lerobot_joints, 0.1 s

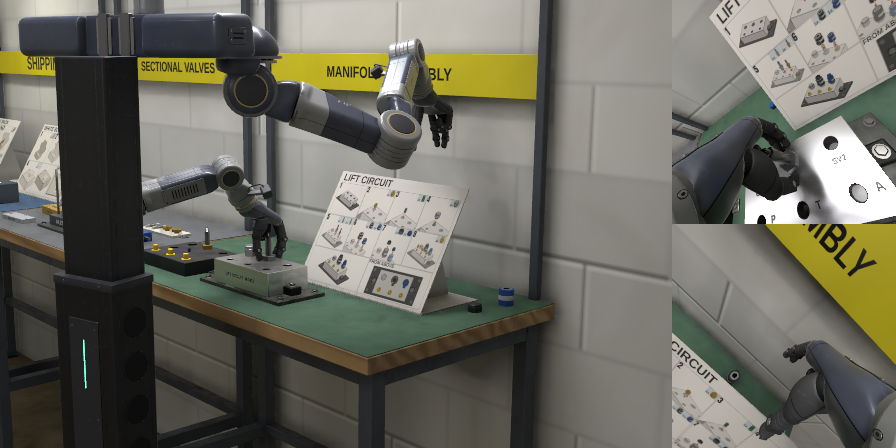R joints 49 73 -53 81 49 -87 21, 603 -331 351, 0 0 -100, 100 -9 0, 96, tips 15 -12 123, 24 105 124, 6 106 125, -10 40 66, -21 39 60. L joints -5 5 -35 101 -16 -73 32, 417 -1 83, -1 -1 -100, -99 16 1, 42, tips 15 -18 124, 24 -75 125, 6 -75 125, -10 -40 66, -21 -39 60. Torso joints 775. Base. Camera -1381 -1355 571, 83 53 -18, 54 -84 0
{"right_j1.pos": 48.8, "right_j2.pos": 72.9, "right_j3.pos": -53.3, "right_j4.pos": 81.3, "right_j5.pos": 49.1, "right_j6.pos": -86.9, "right_j7.pos": 20.9, "right_grip.pos": 100, "right_thumb_x.pos": 15.1, "right_thumb_y.pos": -12.3, "right_thumb_z.pos": 123.0, "right_index_x.pos": 24.0, "right_index_y.pos": 105.4, "right_index_z.pos": 124.3, "right_middle_x.pos": 6.1, "right_middle_y.pos": 106.3, "right_middle_z.pos": 125.3, "right_ring_x.pos": -10.1, "right_ring_y.pos": 40.3, "right_ring_z.pos": 66.3, "right_little_x.pos": -21.4, "right_little_y.pos": 38.7, "right_little_z.pos": 59.9, "left_j1.pos": -4.9, "left_j2.pos": 5.0, "left_j3.pos": -34.9, "left_j4.pos": 100.7, "left_j5.pos": -15.6, "left_j6.pos": -73.0, "left_j7.pos": 31.8, "left_grip.pos": 44, "left_thumb_x.pos": 14.9, "left_thumb_y.pos": -18.0, "left_thumb_z.pos": 124.4, "left_index_x.pos": 23.6, "left_index_y.pos": -75.0, "left_index_z.pos": 125.3, "left_middle_x.pos": 6.4, "left_middle_y.pos": -75.0, "left_middle_z.pos": 125.3, "left_ring_x.pos": -9.8, "left_ring_y.pos": -40.3, "left_ring_z.pos": 65.9, "left_little_x.pos": -21.4, "left_little_y.pos": -38.9, "left_little_z.pos": 59.5, "t1.pos": 774.6, "forward.pos": 0.0, "left.pos": 0.0, "turn_left.pos": 0.0}

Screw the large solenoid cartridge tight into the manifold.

{"right_j1.pos": 48.8, "right_j2.pos": 72.9, "right_j3.pos": -53.3, "right_j4.pos": 81.3, "right_j5.pos": 49.2, "right_j6.pos": -86.9, "right_j7.pos": 20.9, "right_grip.pos": 100, "right_thumb_x.pos": 14.9, "right_thumb_y.pos": -12.0, "right_thumb_z.pos": 123.1, "right_index_x.pos": 24.0, "right_index_y.pos": 105.4, "right_index_z.pos": 124.3, "right_middle_x.pos": 6.1, "right_middle_y.pos": 106.3, "right_middle_z.pos": 125.3, "right_ring_x.pos": -10.1, "right_ring_y.pos": 40.5, "right_ring_z.pos": 66.2, "right_little_x.pos": -21.5, "right_little_y.pos": 38.9, "right_little_z.pos": 59.8, "left_j1.pos": -13.9, "left_j2.pos": 12.3, "left_j3.pos": -37.0, "left_j4.pos": 94.3, "left_j5.pos": -26.2, "left_j6.pos": -88.5, "left_j7.pos": 63.8, "left_grip.pos": 43, "left_thumb_x.pos": 14.7, "left_thumb_y.pos": -18.1, "left_thumb_z.pos": 124.4, "left_index_x.pos": 23.8, "left_index_y.pos": -74.7, "left_index_z.pos": 125.2, "left_middle_x.pos": 6.4, "left_middle_y.pos": -75.0, "left_middle_z.pos": 125.3, "left_ring_x.pos": -9.9, "left_ring_y.pos": -40.4, "left_ring_z.pos": 65.7, "left_little_x.pos": -20.9, "left_little_y.pos": -39.4, "left_little_z.pos": 59.4, "t1.pos": 774.6, "forward.pos": 0.0, "left.pos": 0.2, "turn_left.pos": 0.0}
